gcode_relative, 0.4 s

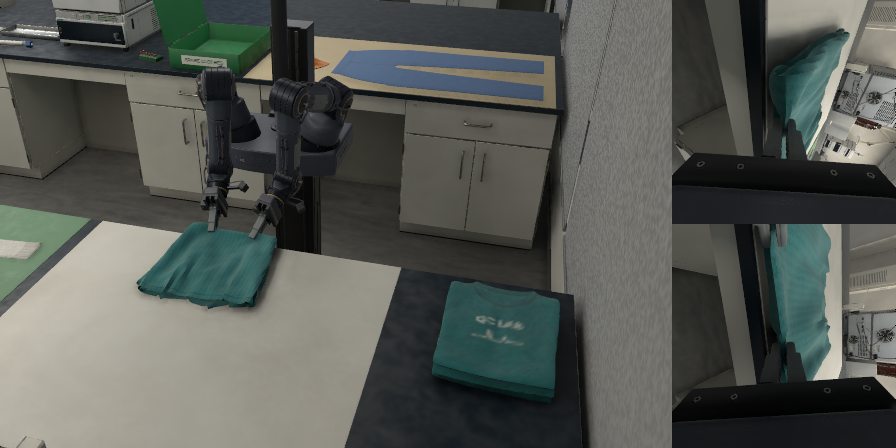R 480 -62 27, 85 20 -49, 50 0 87, 7. L 482 73 27, 84 -22 -49, 50 -1 87, 5. Base. Camera 2052 734 1128, -82 -21 -53, -25 97 0

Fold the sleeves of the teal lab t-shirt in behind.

T1 G91 G1 X-15.1 Y0.6 Z-7.1 A0.0 B0.0 C0.0 S5.6
T2 G91 G1 X-15.4 Y-0.3 Z-7.1 A0.0 B0.0 C0.0 S0.0
